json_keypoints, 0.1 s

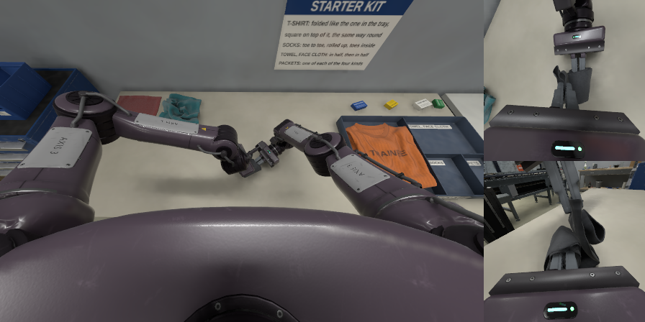R 430 -44 32, -52 80 -32, 83 55 3, 5. L 433 -20 111, 48 -19 -85, -81 -47 -35, 4. Base. Head 0 63. Camera 120 -1 713, 45 0 -89, 0 -100 0
{"right": {"points": [492.3, -139.5, 70.1, 420.0, -50.8, 31.8, 440.5, -37.2, 32.5]}, "left": {"points": [374.6, 3.3, 213.8, 423.1, -25.3, 107.1, 442.5, -14.1, 115.6]}, "base": [0.0, 0.0, 0.000], "head": [-0.001, 1.100]}

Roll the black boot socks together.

{"right": {"points": [492.2, -139.4, 70.2, 421.9, -49.5, 31.9, 438.5, -38.4, 32.4]}, "left": {"points": [369.1, -0.1, 210.6, 421.6, -27.4, 105.7, 437.7, -18.2, 113.3]}, "base": [-0.2, 0.0, 0.000], "head": [0.001, 1.099]}
